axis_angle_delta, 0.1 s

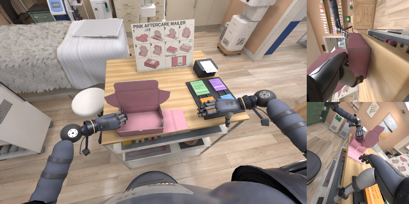R 383 -346 926, 7 30 -95, 20 93 31, 96, tips 49 -32 109, 24 114 120, 5 115 124, -15 116 118, -33 108 99. L 451 118 913, 73 -29 -62, 24 96 -17, 26, tips 15 -26 124, 21 -67 126, 3 -68 125, -12 -68 122, -28 -70 109. Base. Head -8 54. Camera 122 -10 1482, 58 -8 -81, -14 -99 0

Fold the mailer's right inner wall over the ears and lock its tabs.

right position: 0.0 0.0 0.0; thumb: 1.2 0.0 -0.5; index: 0.1 1.3 -0.7; middle: 0.0 1.5 -0.6; ring: -0.1 1.4 -0.8; little: -0.3 0.9 -0.7
left position: 0.0 0.0 0.0; gripper: 2.6; thumb: 0.0 0.0 0.0; index: 0.0 0.0 0.0; middle: 0.0 0.0 0.0; ring: 0.0 -0.1 0.0; little: 0.0 0.0 0.0
base: 0.0 0.0 0.0
